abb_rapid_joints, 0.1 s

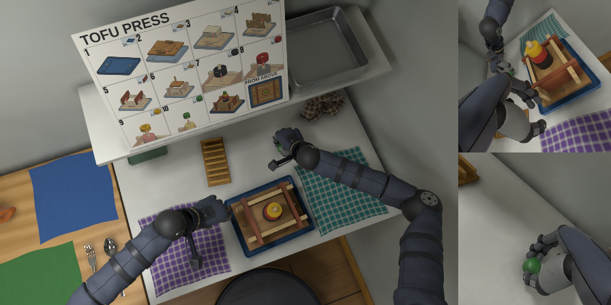R joints 62 43 -80 87 40 -56 56, 634 -219 25, 0 0 -100, 100 0 0, 20, tips 15 28 124, 24 62 125, 6 65 125, -9 41 57, -21 41 52. L joints 85 47 -91 112 99 -52 -23, 457 75 163, 0 0 -100, -12 99 0, 26, tips 15 -27 124, 24 -67 126, 7 -67 125, -10 -40 66, -22 -39 59. Torso joints 695. Base. Camera 341 84 1180, 28 -11 -96, -33 -94 1
T_ROB_R: MoveAbsJ [62.4,42.5,-79.9,87.2,39.5,-56.2,56.2], vmax, fine, tool0;
T_ROB_R: g_MoveTo 20.4;
T_ROB_R: Set_thumb [15.4,27.9,123.9];
T_ROB_R: Set_index [24.3,61.9,125.2];
T_ROB_R: Set_middle [6.0,64.7,125.1];
T_ROB_R: Set_ring [-9.4,40.8,57.1];
T_ROB_R: Set_little [-21.4,40.8,52.1];
T_ROB_L: MoveAbsJ [85.2,46.8,-90.8,111.7,98.8,-52.4,-23.0], vmax, fine, tool0;
T_ROB_L: g_MoveTo 25.6;
T_ROB_L: Set_thumb [14.7,-26.6,124.3];
T_ROB_L: Set_index [24.1,-67.2,125.6];
T_ROB_L: Set_middle [6.7,-67.2,125.5];
T_ROB_L: Set_ring [-10.1,-40.2,65.6];
T_ROB_L: Set_little [-21.7,-39.4,59.3];
Set_torso [694.7];
Set_base [0.0,0.0,0.0];

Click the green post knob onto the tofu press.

T_ROB_R: MoveAbsJ [63.4,43.1,-79.3,88.7,40.6,-57.8,55.8], vmax, fine, tool0;
T_ROB_R: g_MoveTo 5.4;
T_ROB_R: Set_thumb [15.7,39.0,120.9];
T_ROB_R: Set_index [23.2,56.6,123.7];
T_ROB_R: Set_middle [5.9,58.3,122.9];
T_ROB_R: Set_ring [-10.5,41.7,56.3];
T_ROB_R: Set_little [-21.1,40.8,52.1];
T_ROB_L: g_MoveTo 25.4;
T_ROB_L: Set_thumb [14.9,-26.4,124.3];
T_ROB_L: Set_index [24.1,-67.3,125.6];
T_ROB_L: Set_middle [6.7,-67.3,125.5];
T_ROB_L: Set_ring [-10.1,-40.2,65.5];
T_ROB_L: Set_little [-21.4,-39.4,59.4];
